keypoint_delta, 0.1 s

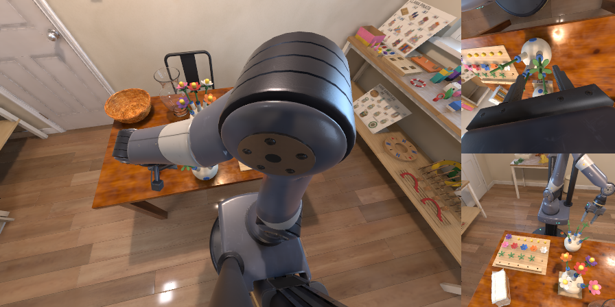R -173 501 254, 20 93 30, -92 28 -28, 59. Base. Head -8 60. Camera 745, 0 86 50, 100 0 0

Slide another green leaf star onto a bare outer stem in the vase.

R522468522503503493493502492
